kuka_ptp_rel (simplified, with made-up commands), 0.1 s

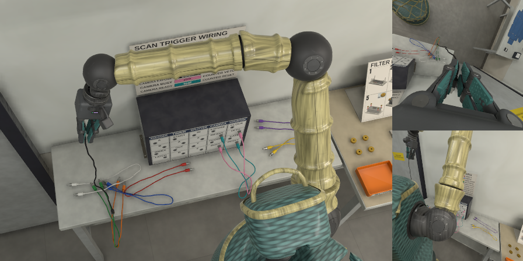R joints 153 12 57 92 -21 -64 79, 621 167 693, 7 36 -93, 42 84 35, 11. Torso joints 787. Base. Camera 11 339 1729, 36 -34 -87, -65 -76 3

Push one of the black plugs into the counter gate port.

PTP_REL {A1 0.06, A2 -0.09, A3 0.04, A4 0.02, A5 0.05, A6 0.04, A7 0.08}
GRIP(0.0)
